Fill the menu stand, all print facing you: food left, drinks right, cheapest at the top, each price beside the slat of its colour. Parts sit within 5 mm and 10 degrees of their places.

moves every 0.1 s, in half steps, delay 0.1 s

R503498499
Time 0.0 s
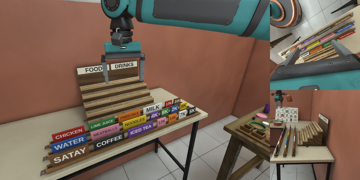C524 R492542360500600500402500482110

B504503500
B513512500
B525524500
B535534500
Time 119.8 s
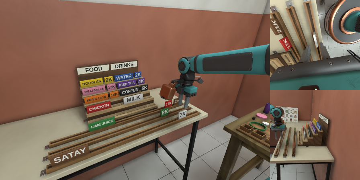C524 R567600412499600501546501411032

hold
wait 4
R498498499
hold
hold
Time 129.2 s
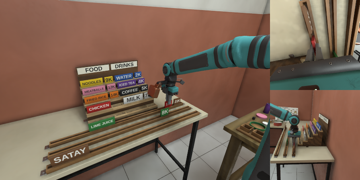C524 R554612443500600500546500411007

R496460499
R470446493
R436444487
R400448482
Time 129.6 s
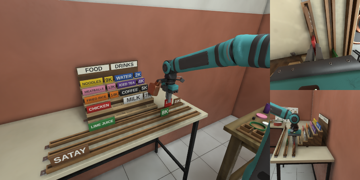C524 R552606443500600500546500411007

R375454480
R362456477
R357458477
R355458477
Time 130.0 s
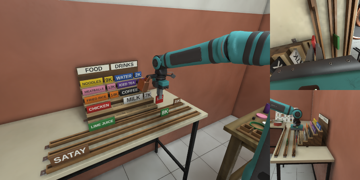C524 R533599440500600500546500411007

R355458477
R356460475
R356460475
R355460477
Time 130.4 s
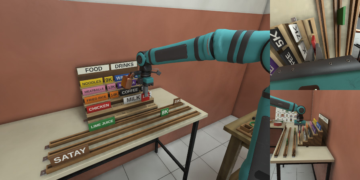C524 R512594436500600500546500411007

R357458477
R359452478
R366442476
R384418479
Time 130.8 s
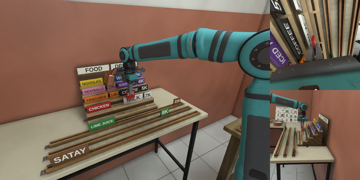C524 R489587433500600500546500411007

R408406483
R442442489
R470500493
R491572497
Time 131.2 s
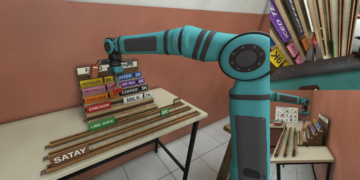C524 R472574430500600500546500411007

R501612498
R503614499
R503594499
R503556499
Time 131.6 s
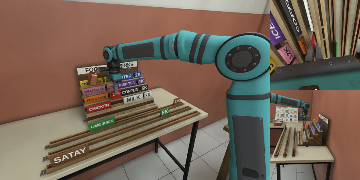C524 R471591430500600500546500411007

hold
hold
hold
hold
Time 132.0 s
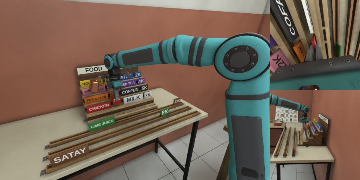C524 R471596430500600500546500411007

R503504497
R505512498502500501500
R505522498
R503526497
R501522498
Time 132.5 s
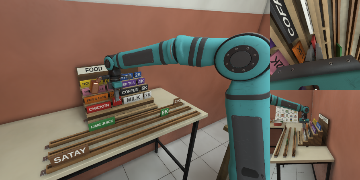C524 R471599430500600500546500411007

R501516498500500500514
hold
hold
hold
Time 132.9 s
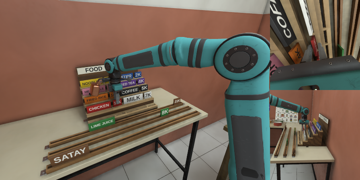C524 R471602430500600500546500411021

R503494499
R503474499
R501448496
R499418491
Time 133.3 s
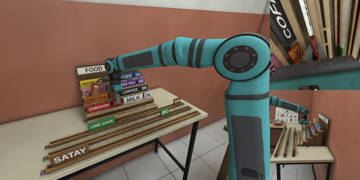C524 R471601430500600500546500411021

R494400481500500500511
R481402453
R468416420
R456454388
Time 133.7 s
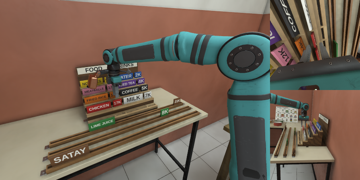C524 R469586426500600500546500411032

R450488371
R448516364
R446528363
R444532362
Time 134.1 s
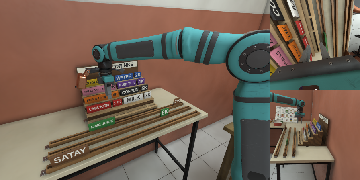C524 R461584406500600501546501411032

R444532362
R445532360
R447532361
R445532360
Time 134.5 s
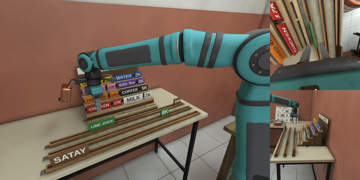C524 R453588387500600501546501411032

R444532362
R444532362
R446530363
R448522368
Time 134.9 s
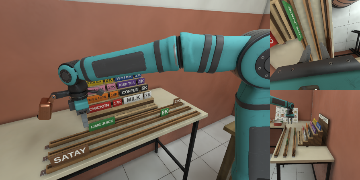C524 R443595362500600501546501411032

R452516380
R467526415
R483540453
R495538483
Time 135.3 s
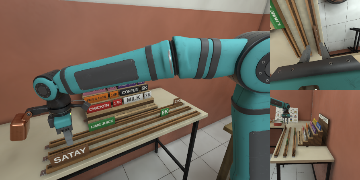C524 R436599344500600501546501411032

R501524496
hold
hold
hold
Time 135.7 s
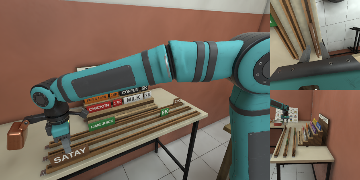C524 R436603343500600500546500411032

hold
hold
R503524499
R503548499
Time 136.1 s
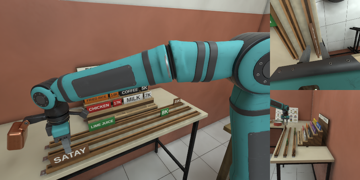C524 R436603343500600500546500411032

R503556499
R503542499
R503520499
hold
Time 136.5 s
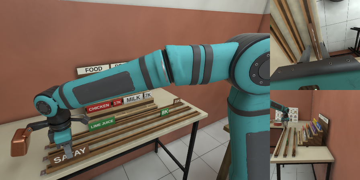C524 R436611343500600500546500411032

hold
R503498499500500500468
hold
hold
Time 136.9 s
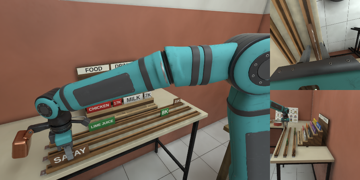C524 R436612343500600500546500411011

hold
R501494498
R501478498
R501458503
R508442524
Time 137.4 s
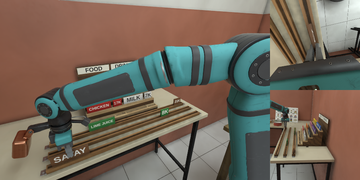C524 R436612343500600500546500411007

R517440553
R526446586
R532456610
R535466624
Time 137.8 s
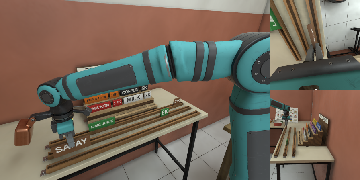C524 R438602352500600500546500411007

R535470630
R537472631
R537472631
R537472631
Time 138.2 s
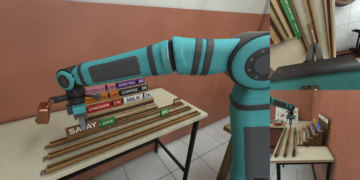C524 R443598373500600499546500411007

R537470631
R536460628
R533446619
R528418598
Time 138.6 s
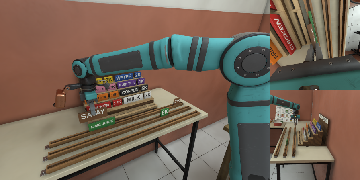C524 R448593394500600500546500411007

R521408572
R515456542
R508526520
R504594506
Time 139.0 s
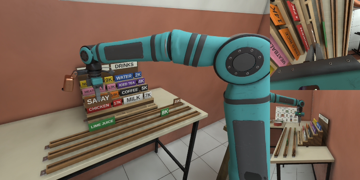C524 R452582406500600500546500411007

R502620501
R503612499
R503588497
R503552497
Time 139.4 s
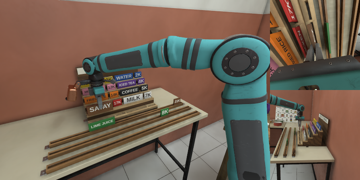C524 R452600406500600500546500411007

hold
hold
hold
hold
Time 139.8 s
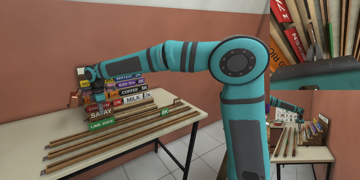C524 R452605406500600500546500411007

R503504499
R503512499499498502500
R503522499
R503526499
R503524499
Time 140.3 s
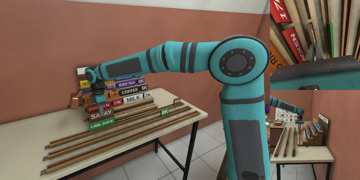C524 R452608406499600500547500412007

R503516499500500500514
R503508499
hold
hold
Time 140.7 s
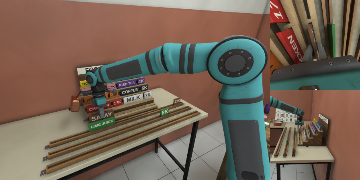C524 R452611406499600500547500412021

R503494499
R503472499
R501448498
R503426492
R504422482502500501511
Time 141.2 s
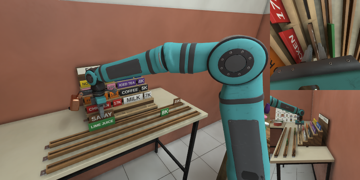C524 R452607406499600500547500412021

R512440455
R519466432
R523490421
R520504428
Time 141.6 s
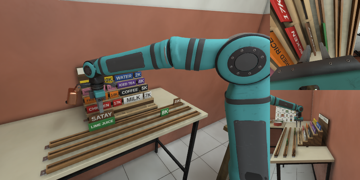C524 R453598401499600500547501412032

R514520452
R509530476
R505530491
hold
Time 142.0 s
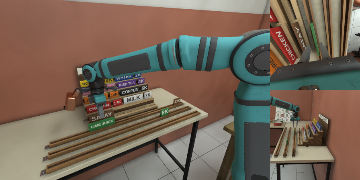C524 R456600392499600501547501412032

hold
hold
hold
R501524498499502497500
R501548498
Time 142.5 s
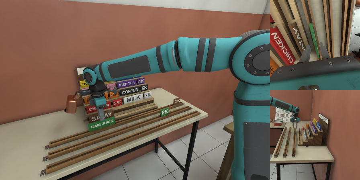C524 R456603392499600500547501412032

R501556498
R501542498
R503520497
hold
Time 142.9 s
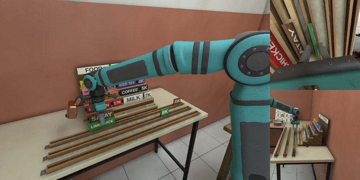C524 R455611392501600500546499411032

hold
R503498499500500500468
hold
hold
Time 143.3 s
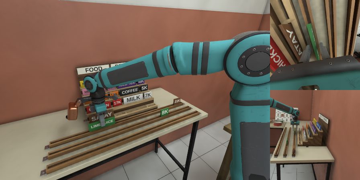C524 R456612392501600500546499411015

hold
R501494498
R501478498
R506460502
R525452520
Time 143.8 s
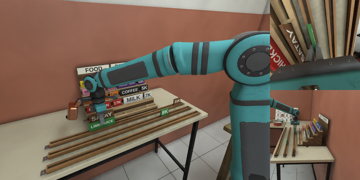C524 R456612392501600500546499411007

R551456540
R576470564
R594478579
R604486587
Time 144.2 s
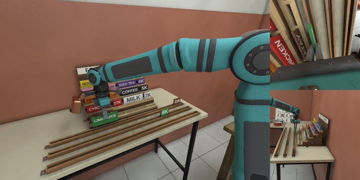C524 R463605398500600499546499411007

R608486589502500501500
R608488589
R608488589
R607488591
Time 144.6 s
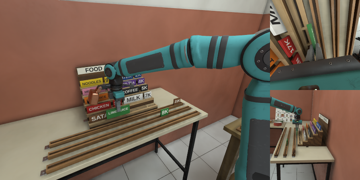C524 R480603413500600500546500411007

R606486588
R599482583
R587482570
R559502547
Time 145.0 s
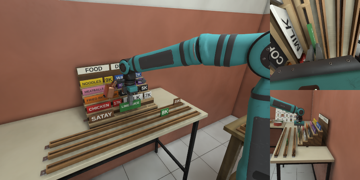C524 R496601427500600500546500411007

R533526525
R512532509
hold
hold
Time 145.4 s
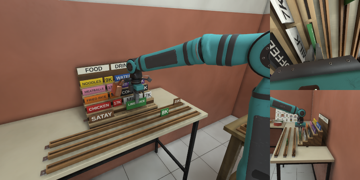C524 R501605432500600500546500411007

hold
hold
R503504497
R503514497501500503500
R503524497
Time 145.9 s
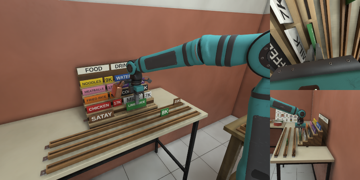C524 R501605432500600500546500411007

R503528497
R503524499
R503516499500500500514
R503508499
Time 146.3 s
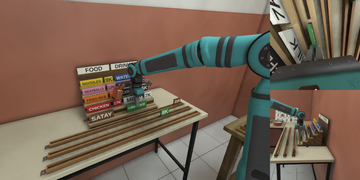C524 R502609432499600501546501411007

hold
hold
R501494498
R501472498
